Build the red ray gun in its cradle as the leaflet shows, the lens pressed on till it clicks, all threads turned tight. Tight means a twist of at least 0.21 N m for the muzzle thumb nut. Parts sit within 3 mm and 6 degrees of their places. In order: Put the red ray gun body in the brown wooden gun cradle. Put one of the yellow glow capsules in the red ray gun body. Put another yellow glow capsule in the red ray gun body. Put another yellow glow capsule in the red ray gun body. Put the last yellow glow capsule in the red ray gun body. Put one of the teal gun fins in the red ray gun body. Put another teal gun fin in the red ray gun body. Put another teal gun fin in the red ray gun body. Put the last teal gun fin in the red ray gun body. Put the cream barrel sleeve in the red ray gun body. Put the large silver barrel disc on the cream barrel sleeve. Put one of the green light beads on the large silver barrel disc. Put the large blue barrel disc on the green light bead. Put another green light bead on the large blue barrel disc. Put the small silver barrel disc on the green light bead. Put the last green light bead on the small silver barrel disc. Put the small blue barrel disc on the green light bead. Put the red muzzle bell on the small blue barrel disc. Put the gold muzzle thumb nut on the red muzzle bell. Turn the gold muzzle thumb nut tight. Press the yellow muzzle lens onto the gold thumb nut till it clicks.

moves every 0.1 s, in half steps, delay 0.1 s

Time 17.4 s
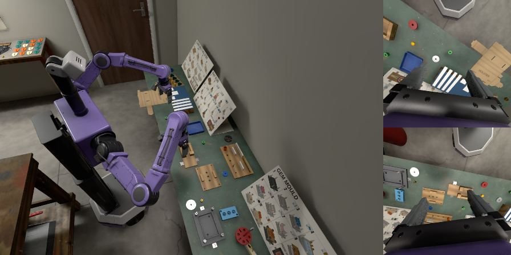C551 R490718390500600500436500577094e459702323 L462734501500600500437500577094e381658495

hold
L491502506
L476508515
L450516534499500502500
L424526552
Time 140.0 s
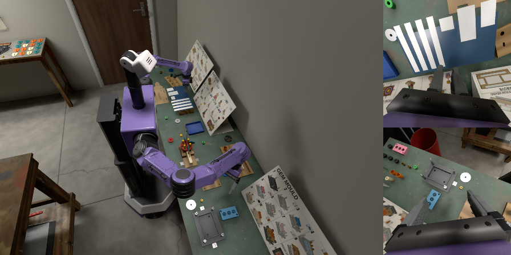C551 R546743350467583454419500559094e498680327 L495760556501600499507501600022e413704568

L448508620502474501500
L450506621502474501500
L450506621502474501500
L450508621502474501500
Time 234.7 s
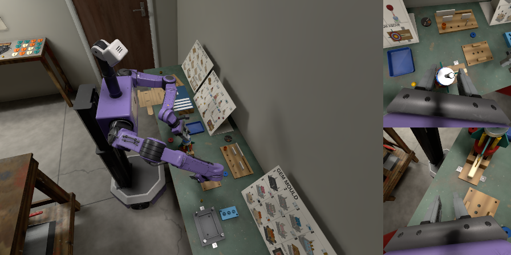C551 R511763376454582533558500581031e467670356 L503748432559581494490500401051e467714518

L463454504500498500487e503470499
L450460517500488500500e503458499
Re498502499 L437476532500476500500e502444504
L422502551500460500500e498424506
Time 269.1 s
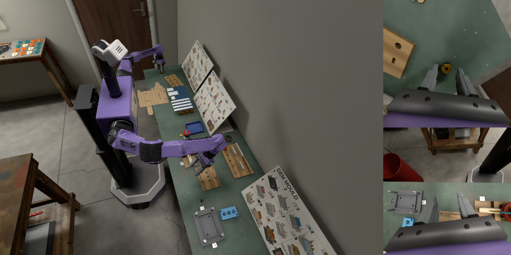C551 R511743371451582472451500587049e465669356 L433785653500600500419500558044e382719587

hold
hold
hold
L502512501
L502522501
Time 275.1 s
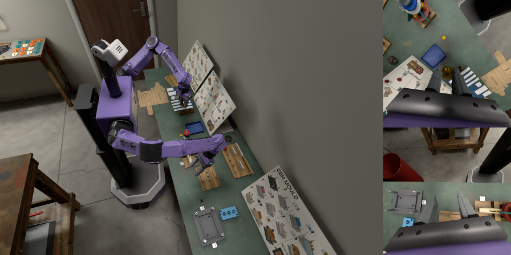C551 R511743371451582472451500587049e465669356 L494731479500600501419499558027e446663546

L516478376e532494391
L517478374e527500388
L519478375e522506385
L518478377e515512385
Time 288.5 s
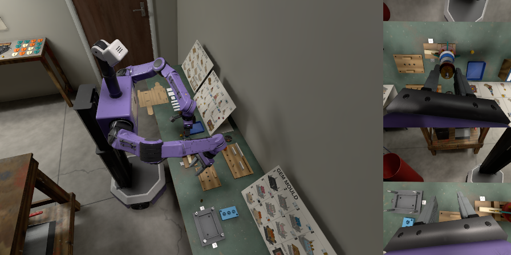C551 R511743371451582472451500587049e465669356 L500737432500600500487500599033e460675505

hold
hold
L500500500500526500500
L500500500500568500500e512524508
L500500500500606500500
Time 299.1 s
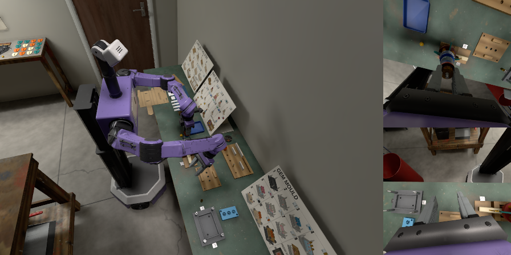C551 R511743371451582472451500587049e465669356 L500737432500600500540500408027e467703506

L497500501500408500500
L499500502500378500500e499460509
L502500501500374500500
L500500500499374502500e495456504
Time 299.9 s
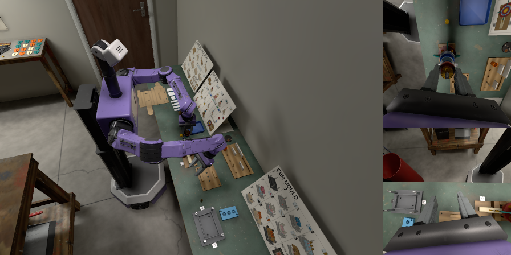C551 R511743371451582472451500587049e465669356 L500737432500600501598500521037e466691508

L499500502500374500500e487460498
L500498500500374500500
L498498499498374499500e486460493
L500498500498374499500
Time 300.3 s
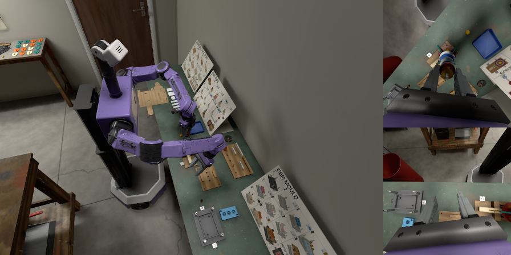C551 R511743371451582472451500587049e465669356 L500737432500600501551499586037e463682507

L499500502500380500500e484464492
L500500500499418502500
L500498500
L500500500500492500500
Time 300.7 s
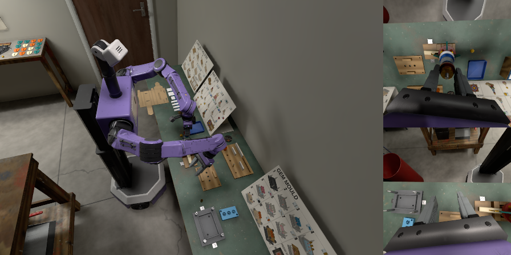C551 R511743371451582472451500587049e465669356 L500737432500600500487500599037e460675505

L499500502500500500463
hold
hold
hold
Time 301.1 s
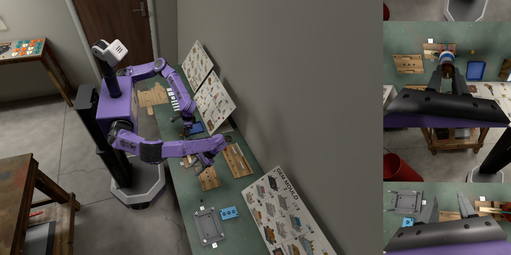C551 R511743371451582472451500587049e465669356 L500737432500600500487500599026e460675506

L500500500500508500500
L500500500500546500500
L500500500500588500500e513530509
L500500500500616500500
L500500500500624500500e518546512
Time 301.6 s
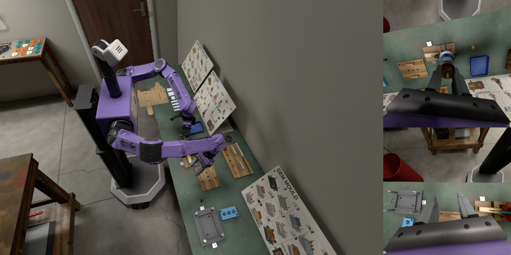C551 R511743371451582472451500587049e465669355 L500737432500600500513500599026e461677506

L500500500500626500500
L500500500500628500500e516548508
L500500500500628500500
L500500500500626500500e512550503
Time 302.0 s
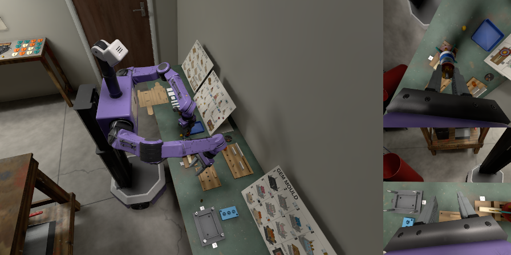C551 R511743371451582472451500587049e465669356 L500737432500600500581500559026e464685508

L500500500500626500500
L500500500500626500500e508548498
L498500499500626500500
L498500499500626500500e506548492
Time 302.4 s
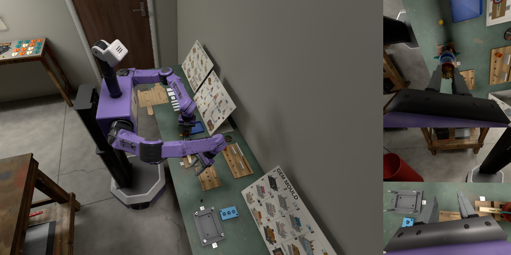C551 R511743371451582472451500587049e465669356 L500737432500600500598500481026e466694508

L498500499500628500500
L500500500499620502500e502546489
L500500500499582502500
L498500499500538500500
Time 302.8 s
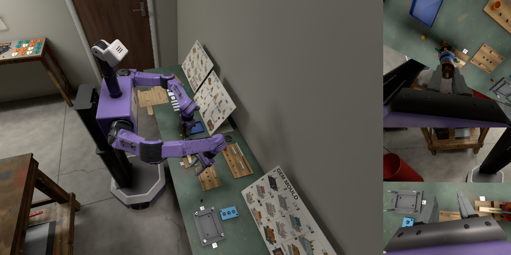C551 R511743371451582472451500587049e465669356 L500737432500600500548500412026e467704506

L497500501
hold
hold
L500500500502454501510e498488503
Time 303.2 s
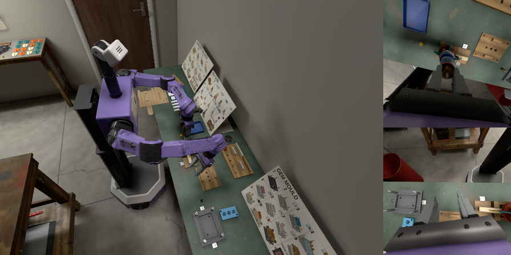C551 R511743371451582472451500587049e465669356 L500737432501600500539500408026e467704507

L500500500500408500500
L500500500500378500500e498458506
L499498502500374500500
L499498502499374502500e496456507
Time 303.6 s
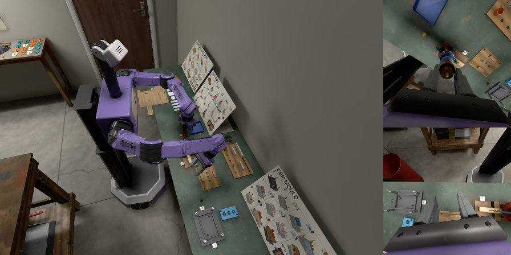C551 R511743371451582472451500587049e465669356 L500737432501600500576500435036e467699507

L500498500500374500500
L500500500500374500500e492458502
L500500500500374500500
L499498502500374500500e490460500
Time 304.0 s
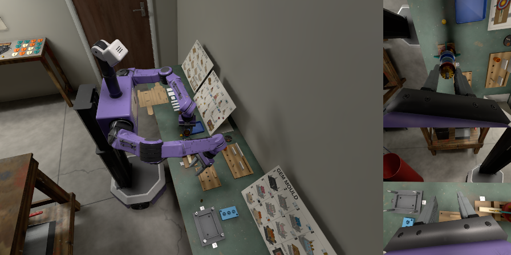C551 R511743371451582472451500587049e465669356 L500737432500600501599500511036e466690508

L500498500500374500500
L500498500500374500500e486462495
L500500500498372499500
L500500500498372499500e483458493
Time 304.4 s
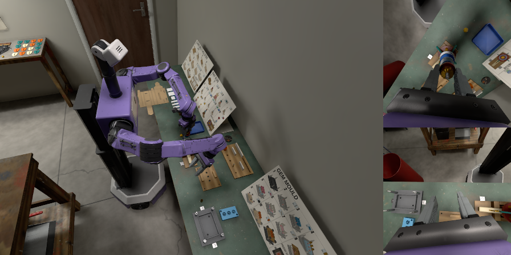C551 R511743371451582472451500587049e465669355 L500737432500600501560499580036e463682507

L499498502500380500500
L499498502499420502500
L500498500499462502500
hold
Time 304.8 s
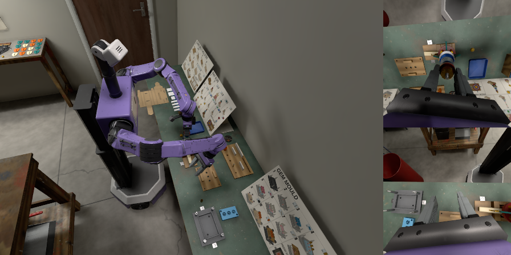C551 R511743371451582472451500587049e465669356 L500737432500600500488500599036e460675505

L500500500500500500464
hold
hold
hold
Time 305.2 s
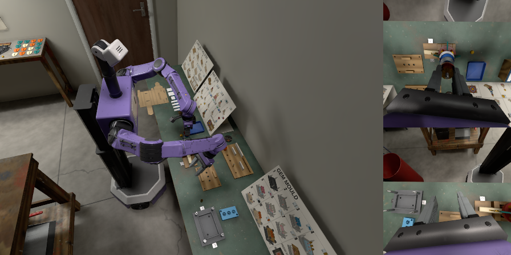C551 R511743371451582472451500587049e465669355 L500737432499600500487500599027e460675505

L500500500500508500500
L500500500500546500500e509520508
L500500500500588500500
L500500500500618500500e519544511
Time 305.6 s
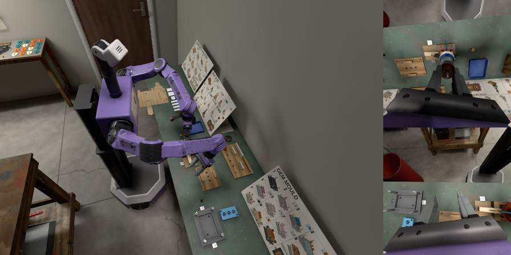C551 R511743371451582472451500587049e465669355 L500737432500600500504500600027e460676506

L500500500500626500500
L500500500500626500500e518548510
L500500500500626500500
L500500500500626500500e513546506
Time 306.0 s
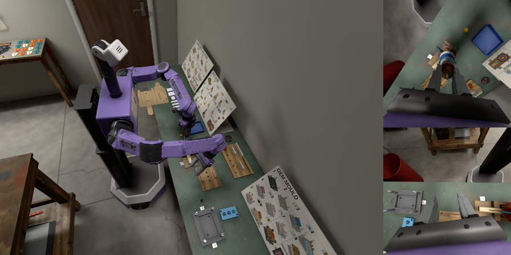C551 R511743371451582472451500587049e465669356 L500737432500600501574500567027e464683507

L500500500500626500500
L500500500500626500500e509550504
L500500500499626502500
L498500499500628500500e507550497
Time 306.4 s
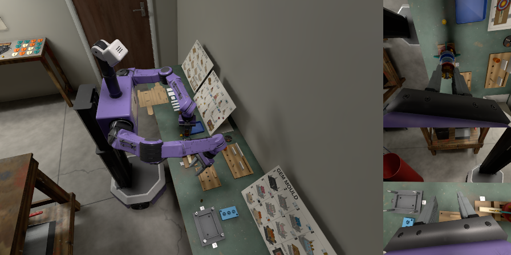C551 R511743371451582472451500587049e465669355 L500737432500600501600500492027e466692508

L497500501500628500500
L497500501500626500500e504550491
L500500500499618502500
L500500500499582502500
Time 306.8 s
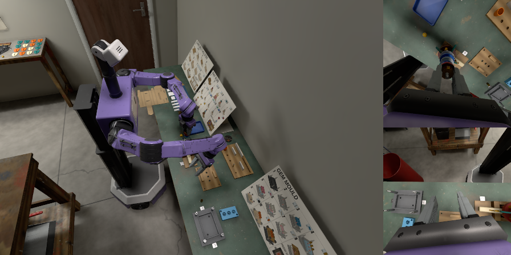C551 R511743371451582472451500587049e465670356 L500737432501600500555500416027e467703507

hold
hold
hold
hold
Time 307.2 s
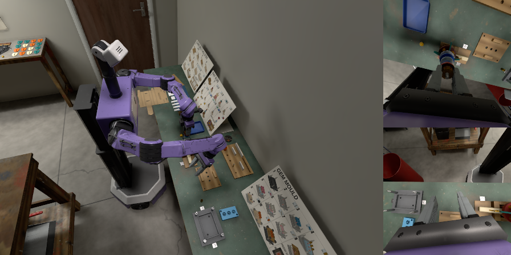C551 R511743371451582472451500587049e465669356 L500737432500600500540500408027e467704506

L498500499500454500510e499488504
L498500499500410500509
L500500500500380500500e498460511
L502500501500374500500
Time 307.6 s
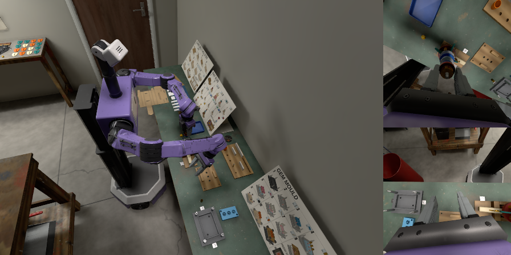C551 R511743371451582472451500587049e465669356 L500738432501600500569500427036e467701507

L501498503499372502500e496456507
L499498502499372502500
L499498502499374502500e493456500
L500498500500374500500e491458499
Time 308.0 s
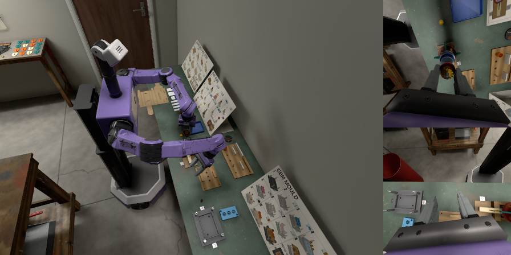C551 R511743371451582472451500587049e465669356 L500738432500600500599500511036e466690508

L500500500500374500500
L500500500500374500500e486454495
L500500500500374500500e485458494
L500498500500374500500
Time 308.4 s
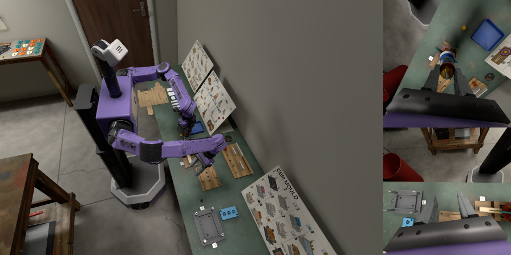C551 R511743371451582472451500587049e465669356 L500738432500600500568500574036e464684508

L498498499500374500500e483460489
L499498502500380500500
L499500502500418500500
hold
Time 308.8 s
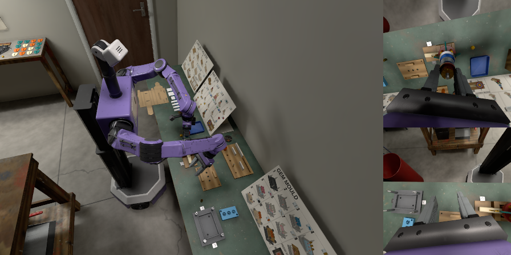C551 R511743371451582472451500587049e465669356 L500737432500600501491499600036e460675505

hold
L500498500498500499464
hold
hold
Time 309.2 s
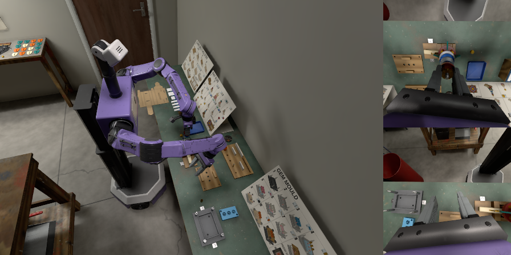C551 R511743371451582472451500587049e465669356 L500738432500600500487500599027e460675505

hold
L500498500500508500500
L500498500500546500500e510520507
L500500500500588500500
L500500500500616500500e521546512
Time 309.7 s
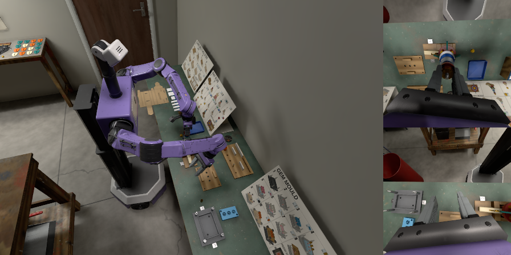C551 R511743371451582472451500587049e465669355 L500738432500600500496500600026e460676506

L500500500499624502500
L500500500500626500500e516544508
L497500501500628500500e514544507
L497500501500628500500
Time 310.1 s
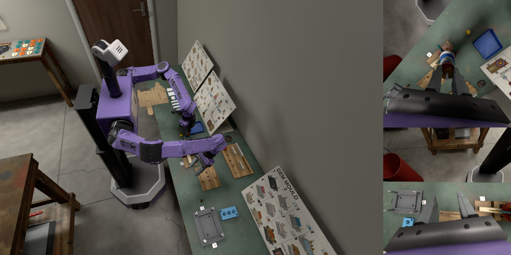C551 R511743371451582472451500587049e465669355 L500738432500600500567500574026e464684508

L500500500500626500500e513548499
L500500500500626500500
L500500500500626500500e509546494
L498500499500626500500e507550493
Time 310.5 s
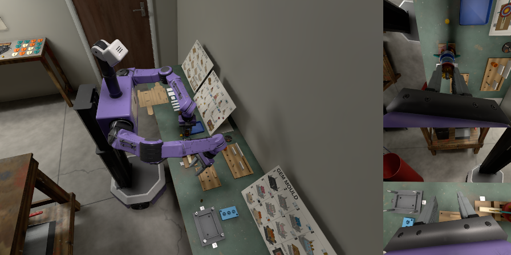C551 R511743371451582472451500587049e465669355 L500738432500600500600500502026e466692508

L498500499500626500500
L498500499500628500500e503544492
L499500502500620500500
L499500502500582500500e502528489
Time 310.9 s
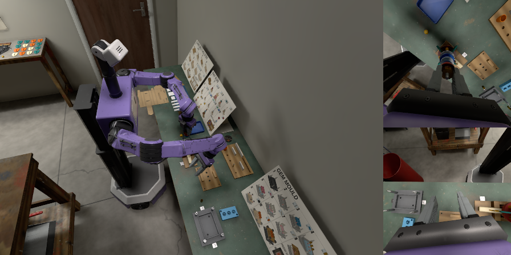C551 R511743371451582472451500587049e465669355 L500738432500600500570500428026e467700507

hold
hold
hold
L500500500500456500510e499484504
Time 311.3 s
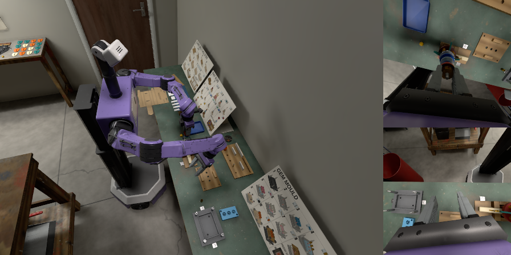C551 R511743371451582472451500587049e465669356 L500738432500600500540500408026e467704506

L500500500500410500500e499468509
L500500500500378500500e498456506
L499498502500374500500
L499498502500374500500e494456508
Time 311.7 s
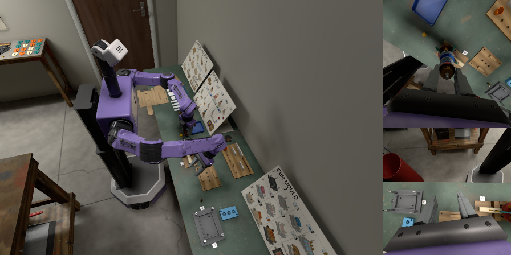C551 R511743371451582472451500587049e465669356 L500738432500600500576500435036e467700507

L500498500499374502500
L498500499499372502500e493460500
L500500500500372500500
L499500502500374500500e489458498
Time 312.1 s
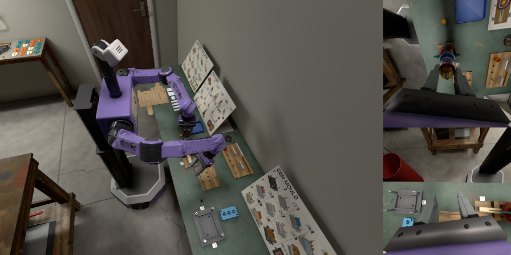C551 R511743371451582472451500587049e465669356 L500738432500600500599500511036e466691508

L500498500500374500500
L500498500499374502500e487460494
L500498500500374500500
L499500502500374500500e484460492
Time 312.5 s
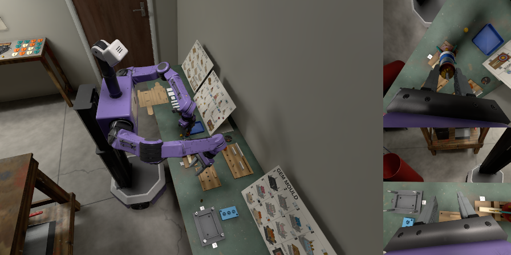C551 R511743371451582472451500587049e465669356 L500738432500600500560500580036e463682507

L499500502500382500500
L500498500498418499500
L500498500
hold
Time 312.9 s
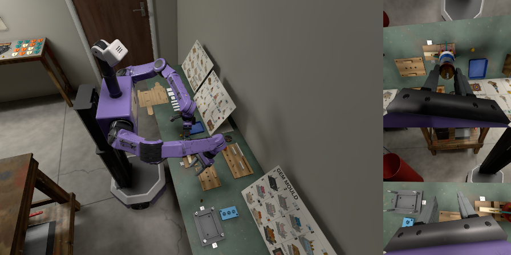C551 R511743371451582472451500587049e465669356 L500738432500600500491500600036e460675505

L500500500499500502464
hold
hold
hold
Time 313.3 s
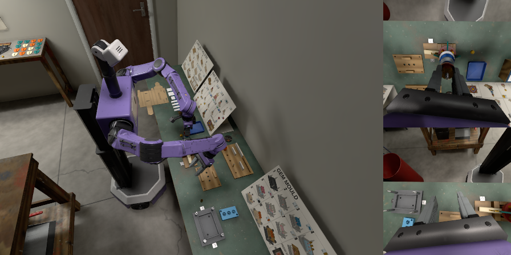C551 R511743371451582472451500587049e465669355 L500738432500600500487500599027e460675505

L499500502500508500500
L499500502500546500500e510520507
L500500500500588500500
L500500500500616500500e519544511
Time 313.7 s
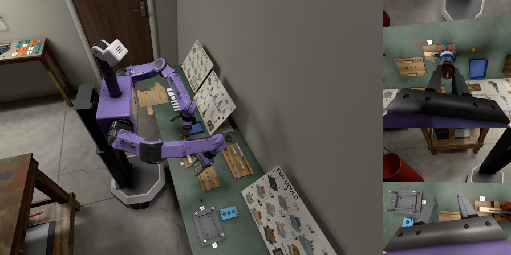C551 R511743371451582472451500587049e465669355 L500738432500600500504500600026e460676506

L500500500500624500500
L500500500500626500500e518548510
L500500500500626500500
L500500500500626500500e514548505
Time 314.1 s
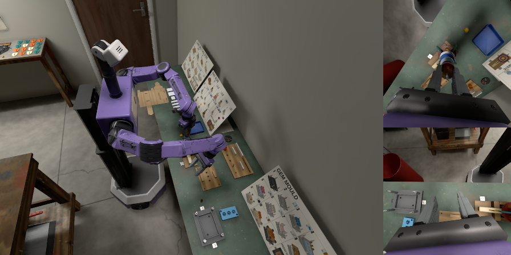C551 R511743371451582472451500587049e465669356 L500738432500600500574500567026e464683508

L500500500500626500500
L499500502500626500500e511548502
L497500501500628500500
L498500499500628500500e507550493
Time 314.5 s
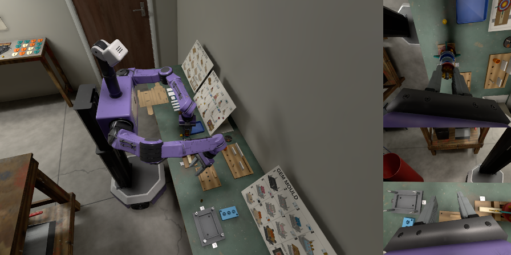C551 R511743371451582472451500587049e465669355 L500738432500600500599500483026e466694508

L498500499500628500500
L500500500500626500500e504548491
L500500500499620502500
L500500500499582502500
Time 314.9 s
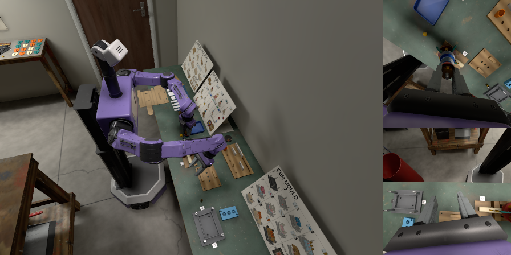C551 R511743371451582472451500587049e465669355 L500738432500600500564500423027e467700507

L497500501500540500500
hold
hold
hold
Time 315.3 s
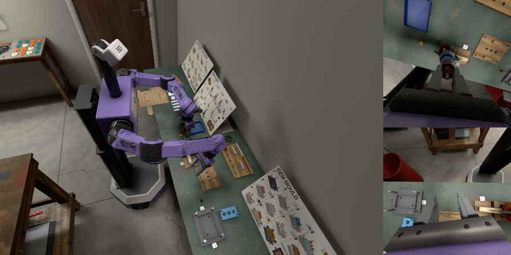C551 R511743371451582472451500587049e465669355 L500738432500600500542500409027e467703507

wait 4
L497500501500496500500
L497500501500492500500e500504500
hold
L500500500499496502510
hold
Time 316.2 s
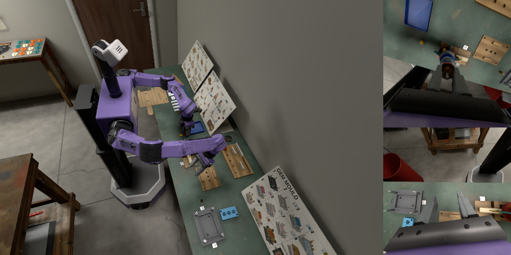C551 R511743371451582472451500587049e465669355 L500738432501600500545500411027e467704507

hold
hold
hold
hold
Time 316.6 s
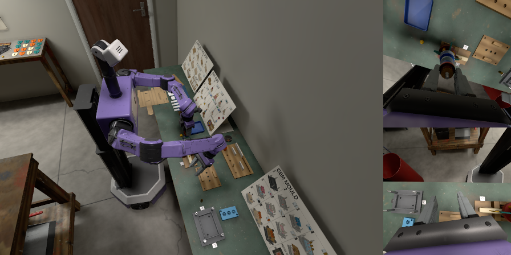C551 R511743371451582472451500587049e465669356 L500738432500600500545500411037e467704507

hold
L499490502
L499476502
L500454500
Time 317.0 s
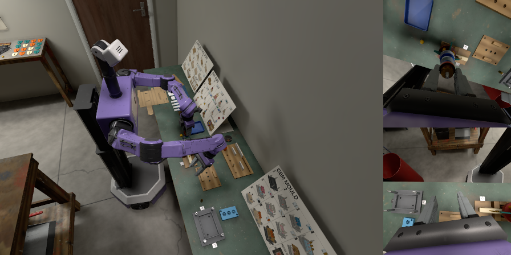C551 R511743371451582472451500587049e465669356 L500737432500600500546500411037e467703507

L498440506501500498500
L495438535504500493500e498460528
L492446572506500487500e501466566
L491456603510500482500e498470595
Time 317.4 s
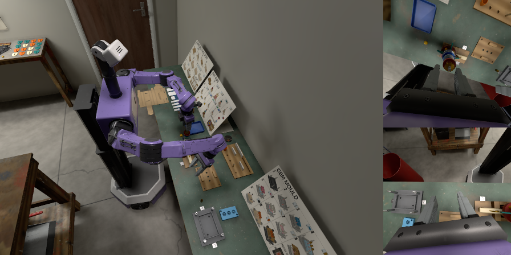C551 R511743371451582472451500587049e465669356 L500727436503600501546500411037e467696508

L490462619511500481500e491468610
L487474626511500481500e483476614
L487482626512500479500e476484614
L489492628513498480500e469492610
